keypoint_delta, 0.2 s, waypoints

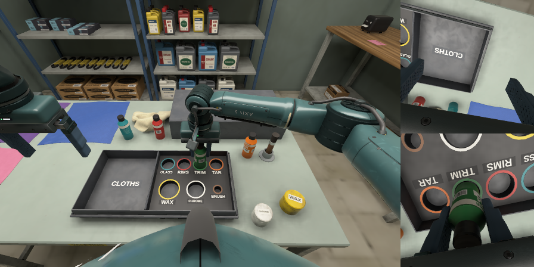R 0 448 358, 0 100 1, -100 0 1, 39. L -303 279 229, 0 100 0, -100 0 0, 110. Base. Head 0 45. Camera 539, 0 71 71, 100 0 0

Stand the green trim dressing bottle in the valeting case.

R500516501495499498504499498 L500500500 B500500500 E500499
